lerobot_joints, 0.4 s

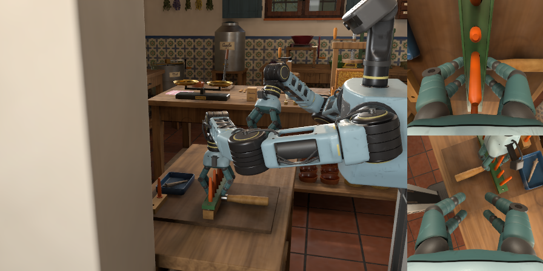R joints 24 63 -3 136 98 -95 73, 364 -194 208, 15 47 -87, 95 -31 0, 32, tips 19 -24 131, 19 24 131, -19 24 131, -19 -24 131. L joints 77 2 -83 70 75 -91 69, 484 -54 55, 0 0 -100, -100 -4 0, 31, tips 19 24 130, 19 -23 130, -19 -23 130, -19 24 131. Torso joints 649. Base. Camera 209 1132 579, 25 -93 -27, -97 -26 -1
{"right_j1.pos": 24.1, "right_j2.pos": 62.9, "right_j3.pos": -3.3, "right_j4.pos": 135.8, "right_j5.pos": 97.7, "right_j6.pos": -94.9, "right_j7.pos": 73.4, "right_grip.pos": 29, "right_thumb_x.pos": 18.6, "right_thumb_y.pos": -23.7, "right_thumb_z.pos": 131.0, "right_index_x.pos": 18.6, "right_index_y.pos": 24.3, "right_index_z.pos": 131.1, "right_middle_x.pos": -18.6, "right_middle_y.pos": 23.7, "right_middle_z.pos": 130.9, "right_ring_x.pos": -18.6, "right_ring_y.pos": -24.1, "right_ring_z.pos": 131.4, "left_j1.pos": 76.8, "left_j2.pos": 2.0, "left_j3.pos": -83.5, "left_j4.pos": 70.2, "left_j5.pos": 75.3, "left_j6.pos": -91.0, "left_j7.pos": 69.3, "left_grip.pos": 27, "left_thumb_x.pos": 18.6, "left_thumb_y.pos": 23.6, "left_thumb_z.pos": 130.5, "left_index_x.pos": 18.6, "left_index_y.pos": -23.2, "left_index_z.pos": 130.3, "left_middle_x.pos": -18.6, "left_middle_y.pos": -23.2, "left_middle_z.pos": 130.5, "left_ring_x.pos": -18.6, "left_ring_y.pos": 23.6, "left_ring_z.pos": 130.5, "t1.pos": 648.8, "forward.pos": 0.0, "left.pos": 0.0, "turn_left.pos": 0.0}

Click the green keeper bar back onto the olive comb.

{"right_j1.pos": 24.7, "right_j2.pos": 62.7, "right_j3.pos": -3.9, "right_j4.pos": 135.3, "right_j5.pos": 97.5, "right_j6.pos": -95.0, "right_j7.pos": 73.2, "right_grip.pos": 28, "right_thumb_x.pos": 18.6, "right_thumb_y.pos": -23.7, "right_thumb_z.pos": 131.0, "right_index_x.pos": 18.6, "right_index_y.pos": 24.5, "right_index_z.pos": 131.1, "right_middle_x.pos": -18.6, "right_middle_y.pos": 23.5, "right_middle_z.pos": 131.0, "right_ring_x.pos": -18.6, "right_ring_y.pos": -24.2, "right_ring_z.pos": 131.3, "left_j1.pos": 75.3, "left_j2.pos": 1.4, "left_j3.pos": -84.3, "left_j4.pos": 68.4, "left_j5.pos": 74.3, "left_j6.pos": -89.4, "left_j7.pos": 68.3, "left_grip.pos": 14, "left_thumb_x.pos": 18.6, "left_thumb_y.pos": -10.5, "left_thumb_z.pos": 112.5, "left_index_x.pos": 18.6, "left_index_y.pos": 23.8, "left_index_z.pos": 98.2, "left_middle_x.pos": -18.6, "left_middle_y.pos": 23.8, "left_middle_z.pos": 98.4, "left_ring_x.pos": -18.6, "left_ring_y.pos": -23.4, "left_ring_z.pos": 98.6, "t1.pos": 648.4, "forward.pos": 0.0, "left.pos": 0.0, "turn_left.pos": 0.0}
